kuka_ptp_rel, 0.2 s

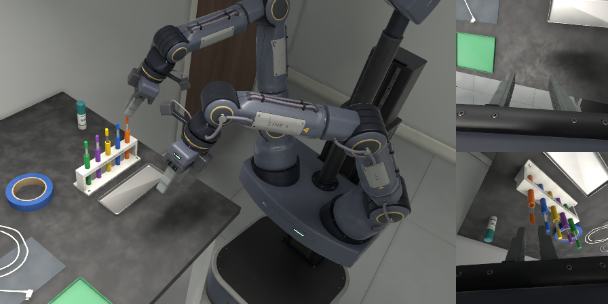R joints 42 0 31 96 -34 59 33, 444 -421 191, 34 -26 -90, 60 80 0, 18. L joints -43 49 -5 46 -14 78 140, 552 -126 229, 29 -19 -94, -94 -22 -25, 50. Torso joints 357. Camera 1000 325 907, -61 -43 -67, -69 71 17

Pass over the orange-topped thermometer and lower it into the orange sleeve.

R: PTP_REL {A1 -0.70, A2 -4.14, A3 -0.01, A4 -1.06, A5 3.23, A6 4.24, A7 -2.29}
R: GRIP(50.1)
